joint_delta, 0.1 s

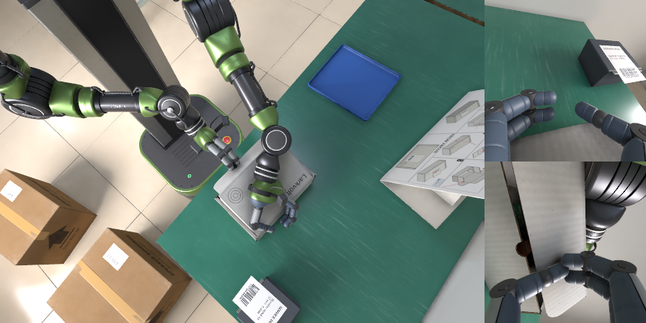R joints -45 -14 98 -36 -56 58, 495 -22 136, 99 0 -12, 12 0 99, 0, tips 0 -4 129, 12 4 131, -12 5 131. L joints -16 20 53 79 -47 31, 684 -56 83, 72 -33 -61, -26 -94 20, 22, tips 0 20 129, 12 -19 130, -12 -19 131. Torso joints 687. Base. Camera 721 -118 846, -30 16 -94, 70 70 -11

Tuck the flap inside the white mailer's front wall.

R536527489564480430500t500501499i500498499m500499499 L501497495518503487499t500500500i500500500m500500500 B500500500
